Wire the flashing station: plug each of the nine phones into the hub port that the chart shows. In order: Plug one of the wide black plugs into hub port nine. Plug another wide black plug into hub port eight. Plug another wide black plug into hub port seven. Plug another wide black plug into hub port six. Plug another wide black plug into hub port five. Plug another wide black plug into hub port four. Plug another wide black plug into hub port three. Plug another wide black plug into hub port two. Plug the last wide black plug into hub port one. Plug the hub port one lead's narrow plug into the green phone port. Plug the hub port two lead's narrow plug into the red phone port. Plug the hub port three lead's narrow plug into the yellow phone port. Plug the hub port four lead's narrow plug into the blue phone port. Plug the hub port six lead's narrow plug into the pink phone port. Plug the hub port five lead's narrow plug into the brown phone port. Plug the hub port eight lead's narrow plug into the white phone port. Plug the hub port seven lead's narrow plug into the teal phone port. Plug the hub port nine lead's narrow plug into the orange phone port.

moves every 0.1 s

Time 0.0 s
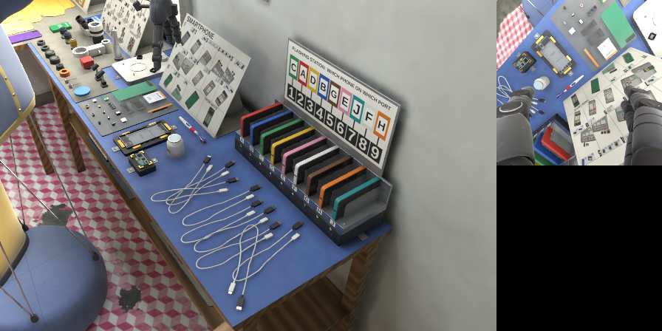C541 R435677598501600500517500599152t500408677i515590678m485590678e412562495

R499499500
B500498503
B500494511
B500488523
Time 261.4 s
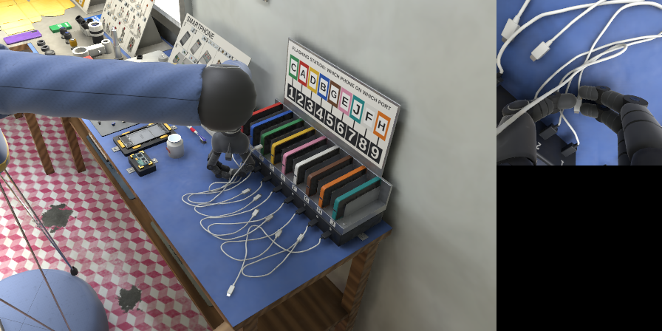C541 R487746527499600503400499510003t500484658i515508660m485512660e486609429

hold
hold
R492494502
R485489505
R482486507500502499500
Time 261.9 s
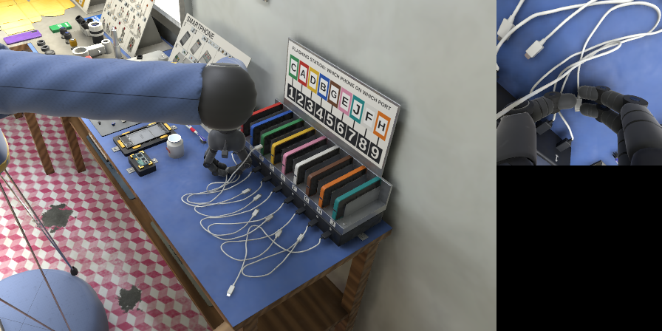C541 R484744528499600503401499510003t500484658i515507660m485512660e486608429

R483486509500505499500t500504499m500497499
R487485509500510500500i500497498m500496498e500495506
R490485509500513500500t500504498i500496498
R492486508500513499500t500505498m500495498
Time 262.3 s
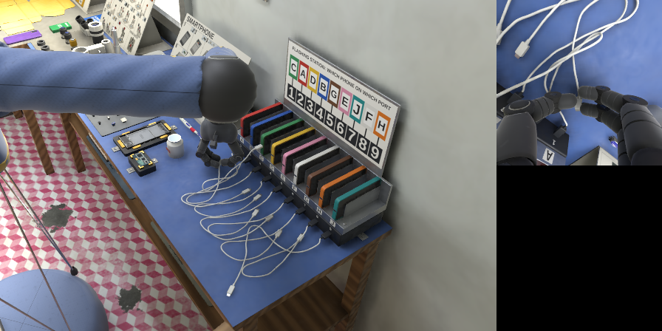C541 R479738531500600503403499525002t500485658i515507660m485512661e486606431

R493488507500512500500i500495498m500494497
R495491504500507500500t500506497
R498496501500503500500i500495497m500493496
Rt500507496i500494497m500492496
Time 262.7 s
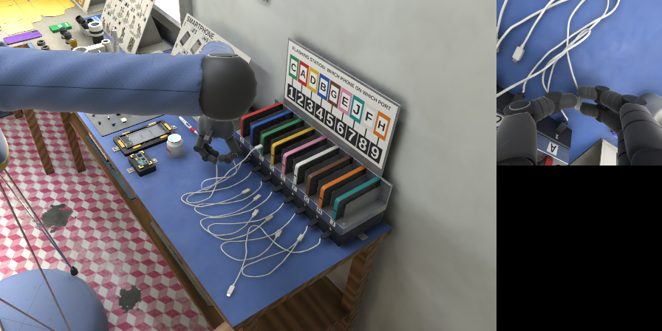C541 R478736533501600503406500534001t500485658i515506660m485512661e486605432

R499499500t500508496
hold
Rt500509495i500494496m500491495
Ri500493496
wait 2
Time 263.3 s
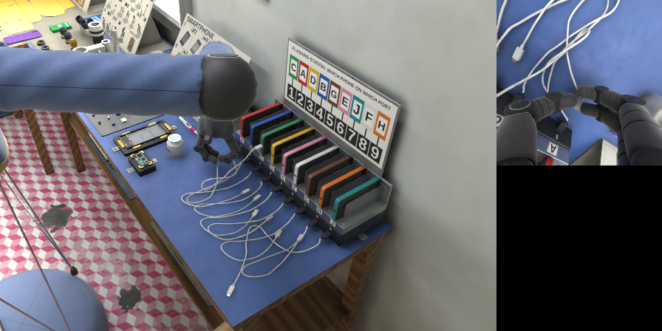C541 R478736533501600503406500534001t500486659i515505660m485513661e486605432

R499483502500501500500
R500467504500503500500
R502455507501505500500e498478497
R503455509501507500500
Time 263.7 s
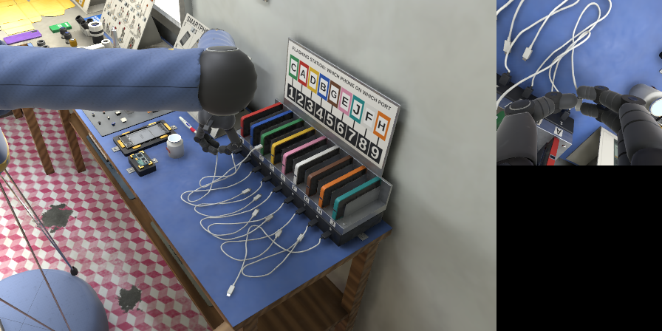C541 R478725534501600504407499537001t500486659i515505660m485513661e486600431

R503467509502512500500
R503482508502516500500
R503494507503518501500
R503496508503518500500
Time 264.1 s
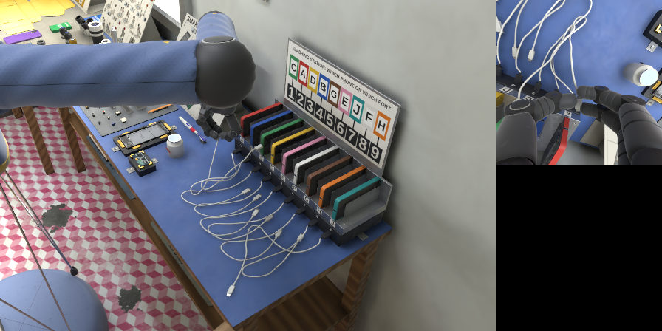C541 R480716538502600508417497556001t500486659i515505660m485513661e485597429

R503497508503519500500
R502498509503519500500e501504498
R502499508504518500500e500504498
R503500508504517499500
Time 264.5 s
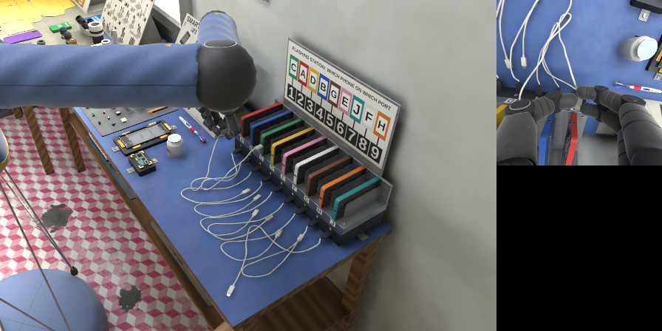C541 R482716542504599512435494576001t500486659i515505660m485513661e486598429

R508504509502511499500
R513505512
R509504509
R502501504
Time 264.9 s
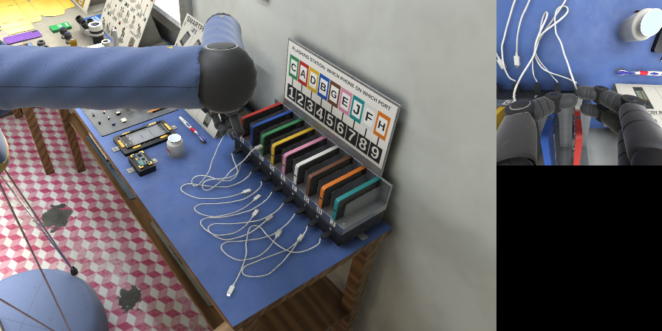C541 R486718545505599513443493582001t500486659i515505660m485513661e486601432

hold
R498498500
hold
hold
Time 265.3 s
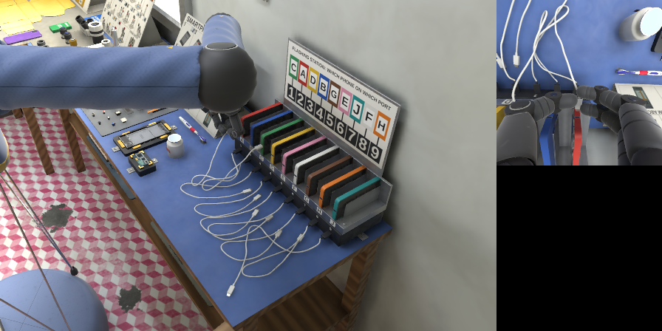C541 R486718546506599513443493581001t500486659i515505660m485513661e486601432

R503499503502500496500
R507499505504499493500
R506499505503499494500
R504499504
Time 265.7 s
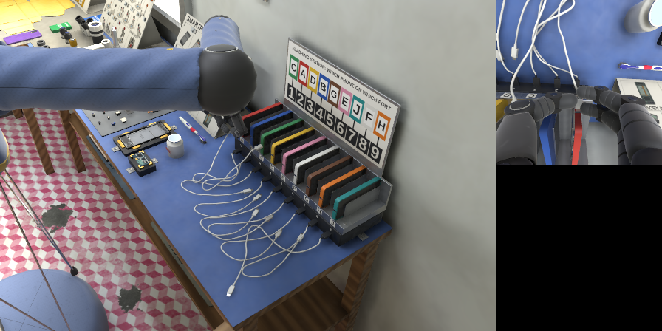C541 R488718547512598516441494581001t500486659i515505660m485513661e486601431

R503501504
R503503504
hold
hold
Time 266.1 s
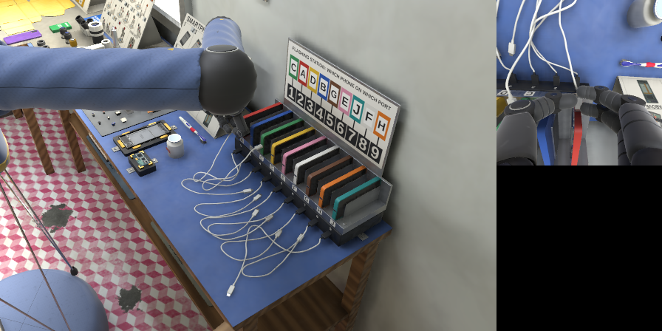C541 R490720548512598517441494581001t500486659i515505660m485513661e486602432

hold
hold
R500499499t500511494i500492495m500489494
R499498499
R499498499m500488494
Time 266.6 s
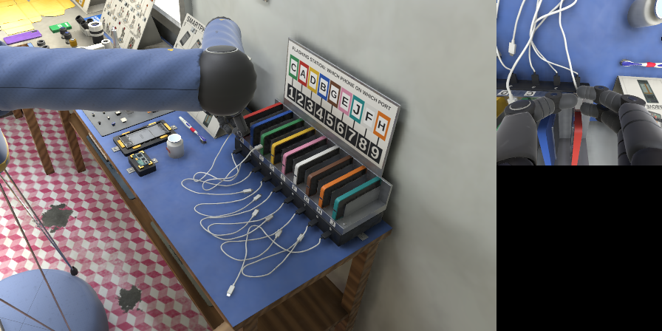C541 R490719548513598517441494581000t500486659i515505660m485513661e486602432

R500499500
R501499501
hold
hold
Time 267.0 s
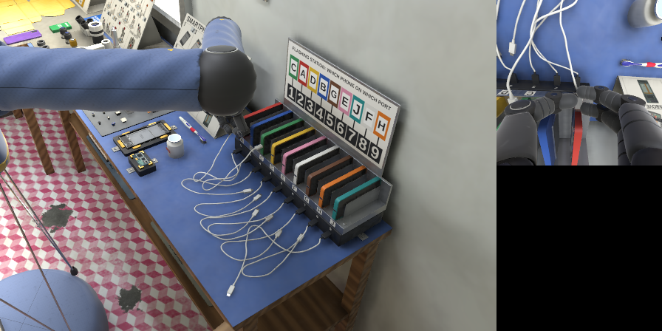C541 R490719548513598517441494581000t500486659i515505660m485513661e486602432

R502499502t500513492i500490494m500486493
Rt500514491i500490493
Ri500490493m500485492
hold
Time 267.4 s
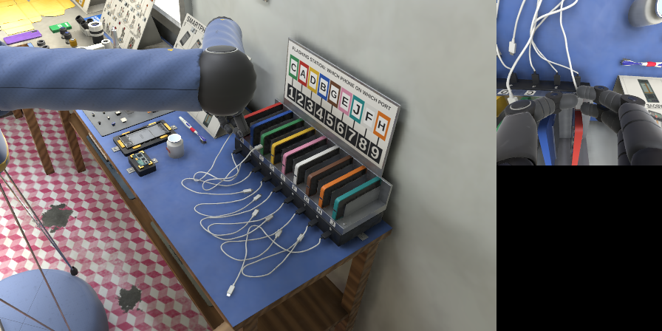C541 R490719548513598517441494581000t500487658i515505660m485513662e486602432

R501498501
hold
hold
hold
hold
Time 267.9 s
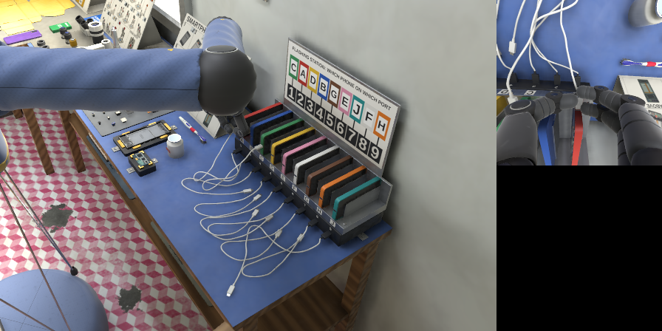C541 R491719548512598517441494581000t500487658i515505660m485513662e486602432

R502499502
hold
R503498503
hold
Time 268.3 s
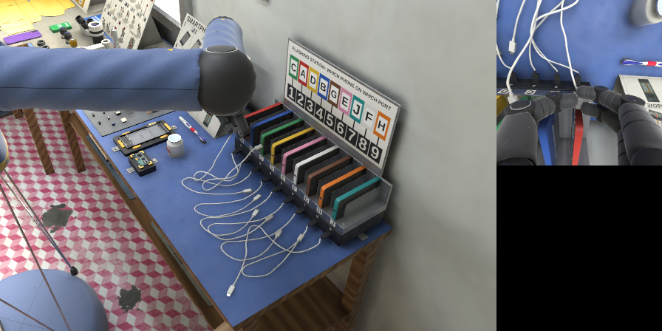C541 R491719549513598517441494581000t500487658i515505660m485513662e486602432

R503499503
R503499503
Re500499502
R503499503501500500500
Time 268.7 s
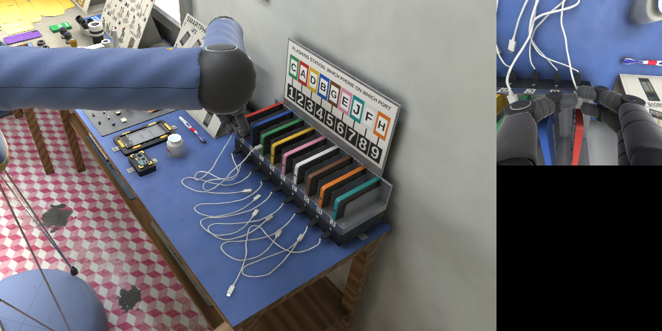C541 R491719549512598517441494581000t500487658i515505660m485513662e486602433

hold
R503499503500500500500
hold
hold
R500498501t500514491i500489492
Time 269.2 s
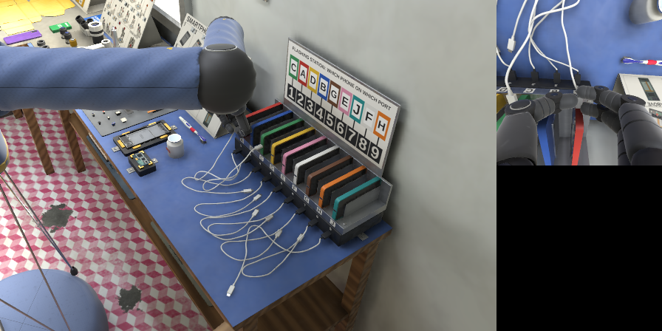C541 R492719549512598517441493580000t500487658i515505660m485513662e486602433

R499498500t500512493i500492494m500487493
Rt500504497i500501497m500495496
Rt500497500i500510499m500502498
Rt500495500i500511499m500504498
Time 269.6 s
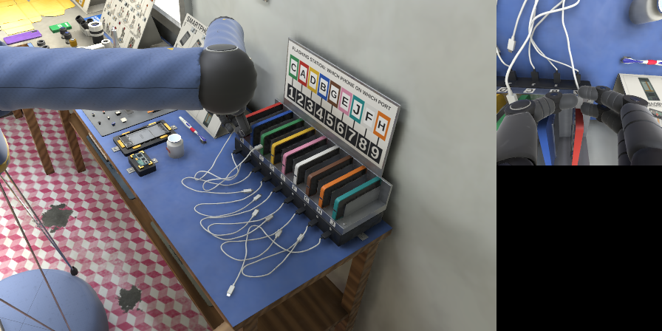C541 R492719549512598517441493580002t500486658i515509660m485514661e486602432

Rt500494501i500510500m500504499
R498498500i500505501
Rt500499500
hold
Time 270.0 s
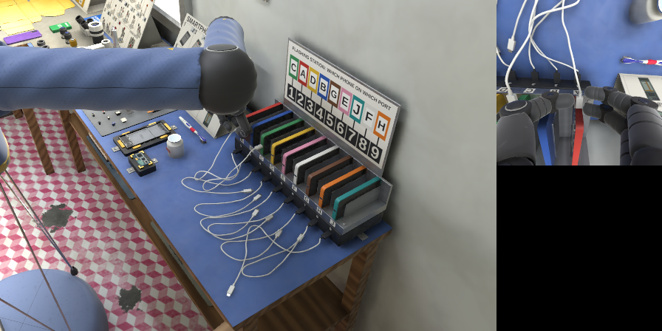C541 R492719549512598517441493580014t500481659i515518660m485517660e486602432

Ri500499500
R495493498t500499500i500501500m500501500
R489482494
R485482483498499500500m500501500
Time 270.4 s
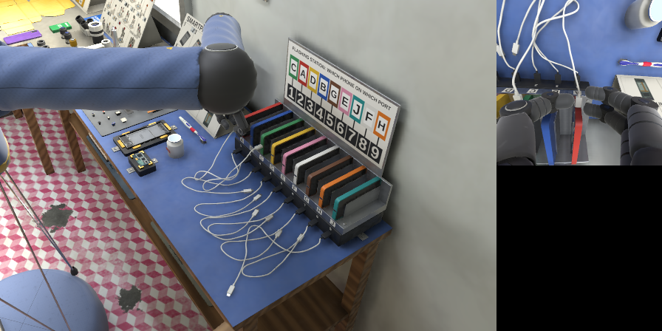C541 R489715547512598517441493580015t500481658i515518660m485518660e486600430

R484494468495497502500e497492483
R490506456492498503500e497497480
R501509453492500504500e497502477
R511508451493504504500e495503472
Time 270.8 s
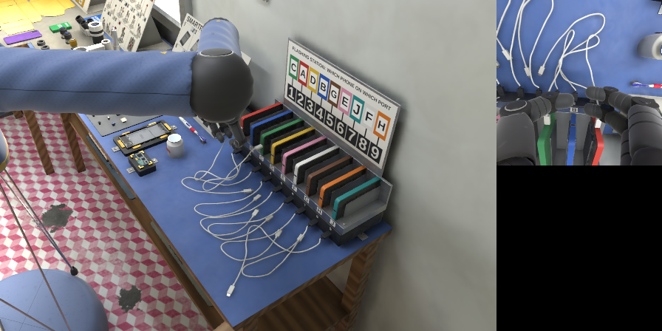C541 R487717529508599508440499580016t500480658i515519660m485518660e484598422

R518505453496509503500
R522503452497512503500
R523499453498513503500
R522507455498512503500e491505467
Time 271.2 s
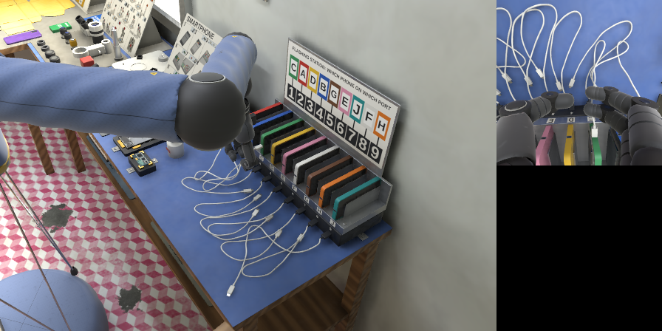C541 R497719509504600504454499589016t500480658i515519660m485518660e481600406

R522515461498512502500e493507475
R519527472498509501500e497513488
R512540486e501518501
R506542497
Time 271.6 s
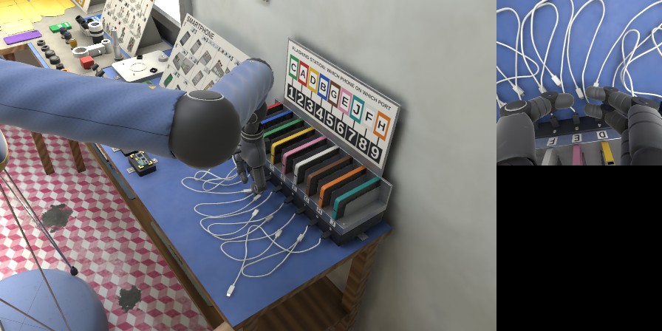C541 R504733499502600501463500593016t500480658i515519660m485518660e480604400

R503534502
R500521502
R499508502
hold
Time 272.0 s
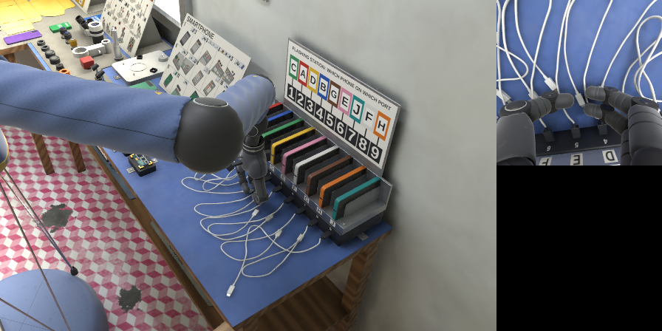C541 R505741499503600501463500593016t500480658i515519660m485518660e480609403

hold
hold
R487495505501498501500
R478493510502495502500
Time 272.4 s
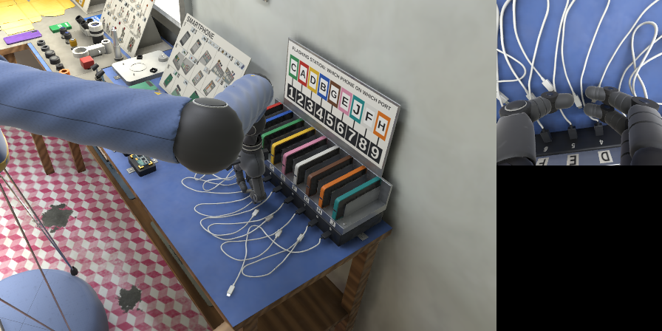C541 R502740501502600502461499592016t500480658i515519660m485518660e480609402

R481498515
R490505518
R495509519
R497508516e505504517
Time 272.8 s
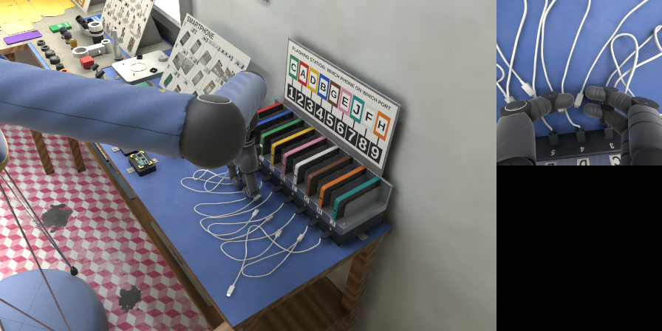C541 R498743508501600503459498591016t500480658i515519660m485518660e482611407

R498505508
R499503501
R499502497
R499504496
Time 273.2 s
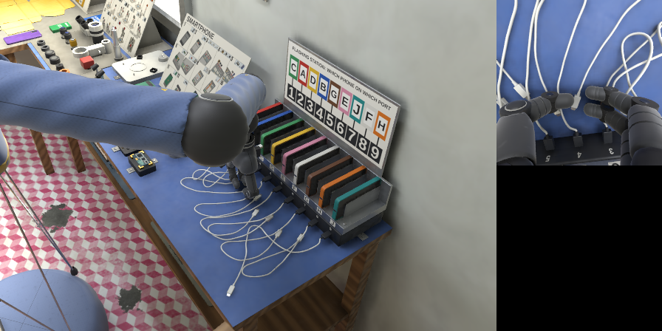C541 R498745508501600503459498591016t500480658i515519660m485518660e482612409

R499504498
R499503500
hold
R499499500
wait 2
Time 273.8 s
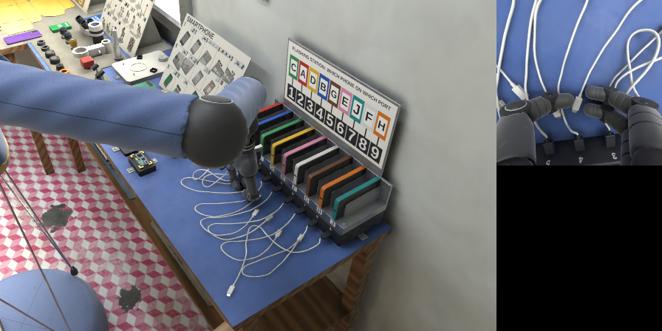C541 R498746508501600503459498591016t500480658i515519660m485518660e482612409

Rt500504500i500496500m500496500
Rt500505500i500495500m500495500
Rt500505500i500495500m500495500
Rt500504500i500495500m500495500
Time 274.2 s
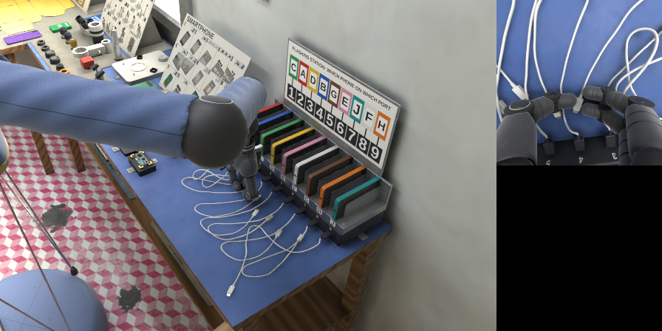C541 R498746508501600503459498591006t500485658i515514660m485514660e482612409

Rt500503500i500495500m500495500
Rt500498500i500495500m500499500
Ri500494499m500500499
Ri500494499
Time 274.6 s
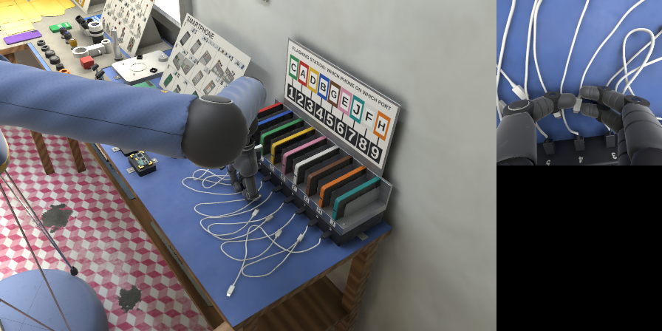C541 R498746508501600503459498591005t500484659i515509661m485513660e482612409

Ri500494500
Ri500494500
Rt500503499i500498498m500498499
Rt500505498i500498498m500497499
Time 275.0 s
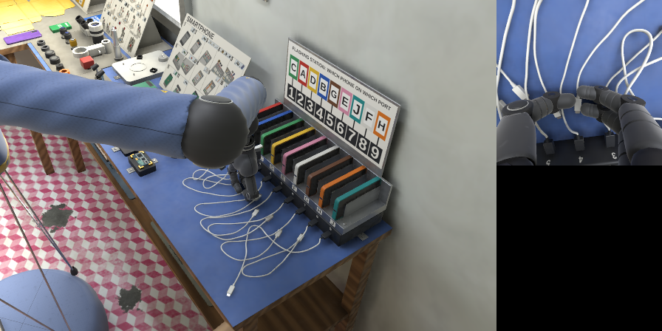C541 R498746508501600503459498591003t500483659i515506661m485513660e482612409

hold
Rm500497499
hold
hold
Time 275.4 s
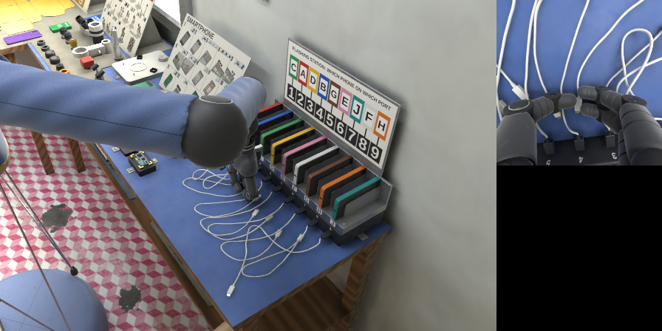C541 R498746508501600503459498591002t500485658i515506661m485513660e482612409

R501490496
R504482491
R507478486500498499500m500497499
R509478483499495499500t500504499i500497498m500496499
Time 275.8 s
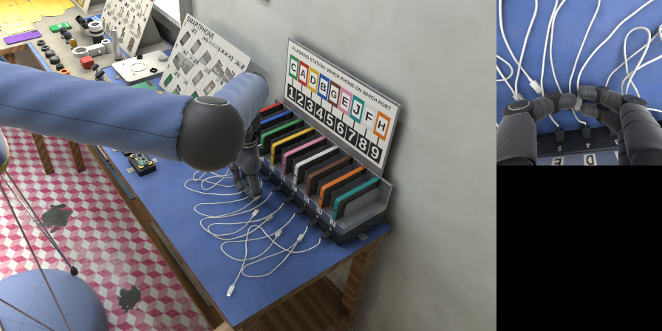C541 R501740503502600503457498590002t500485658i515506661m485512660e481610405

R508481484499493499500t500505498m500496498
R506484488499492499500i500496498m500495498e497489492
R503491494t500506497i500495497e499493497
Rm500494497
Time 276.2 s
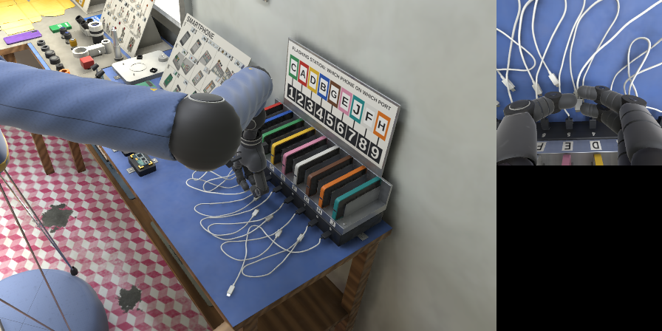C541 R503735499503600503450499586001t500485659i515506661m485513661e480606400

R499499500499500500500t500507497
Rt500507496i500494496m500493496
Rt500508496
Ri500493496m500492496
hold
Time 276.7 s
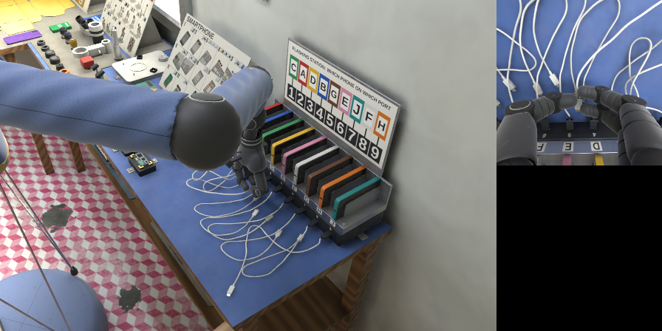C541 R503735499503600502450500586001t500486659i515506661m485513661e480606401

Rt500509495m500491496
hold
hold
hold
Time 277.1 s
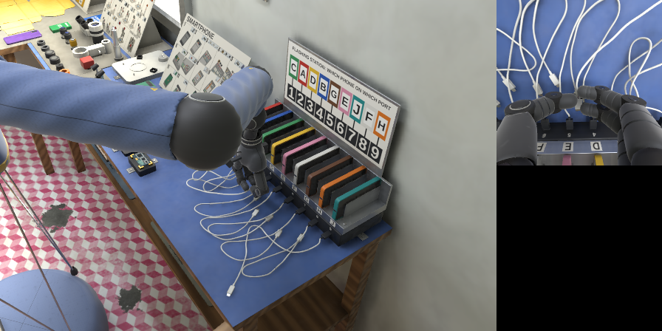C541 R503735499503600502450500586001t500486659i515506661m485513661e480606401

R500484508503498499500
R501469516506496498500
R503457521508495498500
R504458522508494498500
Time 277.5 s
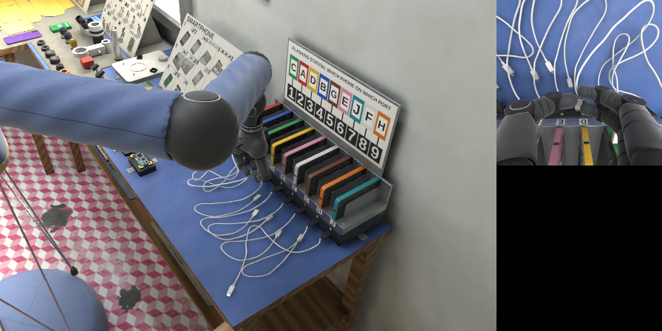C541 R505722506505599511445493583001t500486659i515506661m485513661e479603398

R510471523506495498500e500491501
R513491518
R509500511
R503500503501500500500
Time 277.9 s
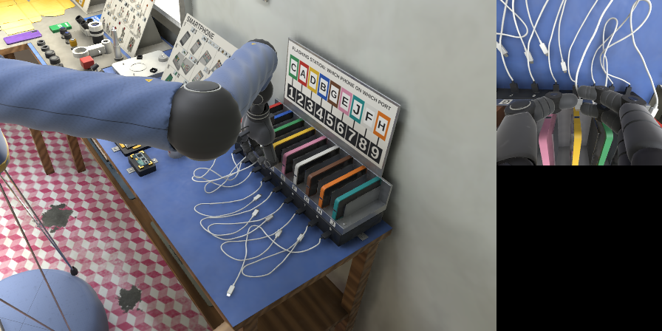C541 R509718512505599514442491581001t500486659i515506661m485513661e479601400

hold
hold
hold
hold
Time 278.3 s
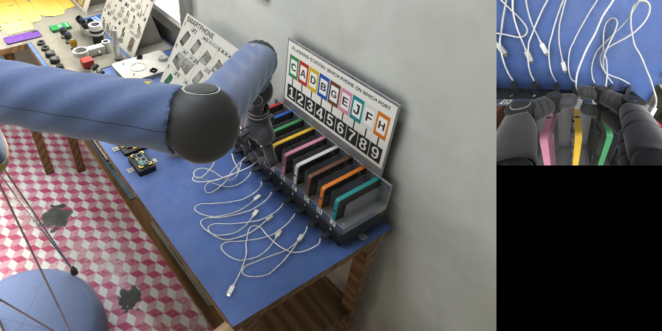C541 R509718512505599515442490581001t500486659i515506661m485513661e479601399

hold
hold
R503498503502499496500
R507499506504498492500
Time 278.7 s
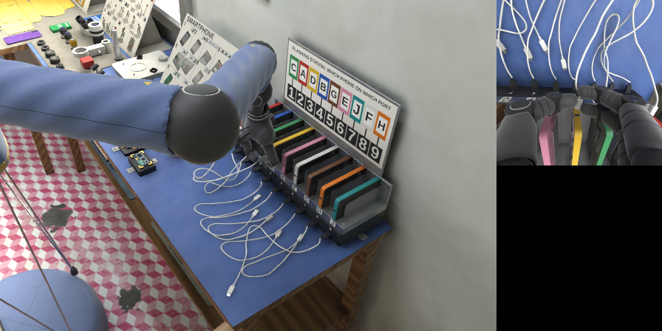C541 R510718513508598517441491580001t500486659i515506661m485513661e479601399

R507500505504499493500
R505500504
R504501504
R503502505500499500500
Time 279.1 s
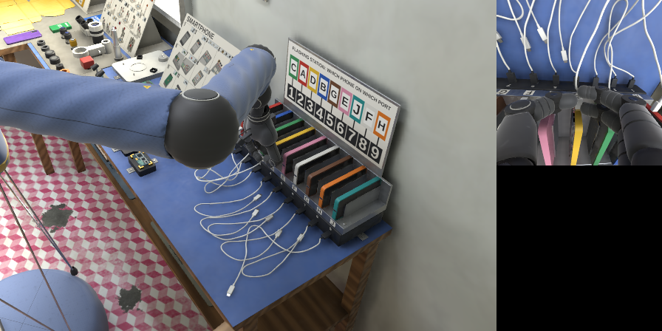C541 R513719515512597520440492580001t500486659i515506661m485513661e479602398

hold
hold
R500499501
hold
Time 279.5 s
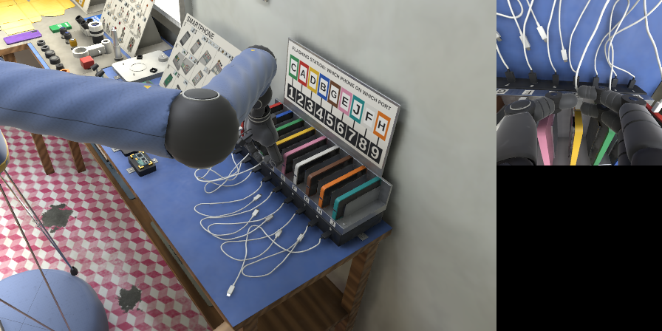C541 R513720515512597520439492579001t500486658i515506661m485513661e479602398

Rt500510494i500491494m500489494
R501499501t500513493i500489493m500487493
Rt500513492i500488492
R501498502
R502498502
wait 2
